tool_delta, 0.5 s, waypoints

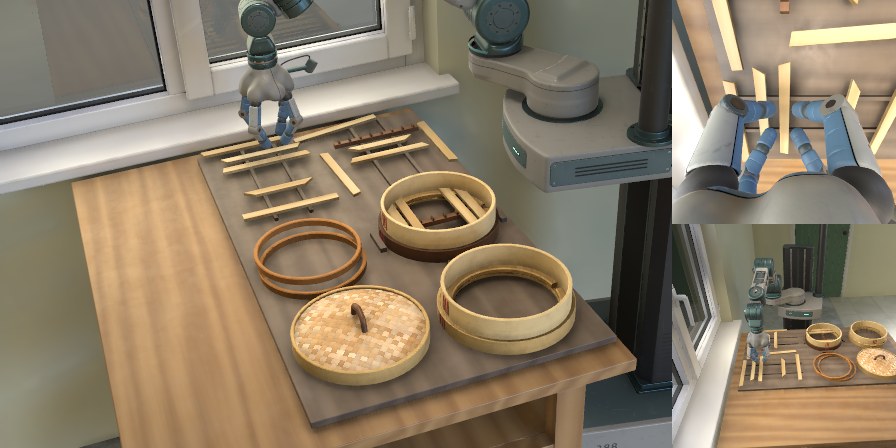R -211 959 1849, 0 100 0, -46 0 -89, 36, tips 0 -28 158, 28 0 157, 0 27 157, -28 0 157. Base. Camera 1045, -4 54 84, 100 8 0

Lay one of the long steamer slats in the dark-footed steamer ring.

R487515527500500500501t500500500i501500500m500500500r500500500 B500500500
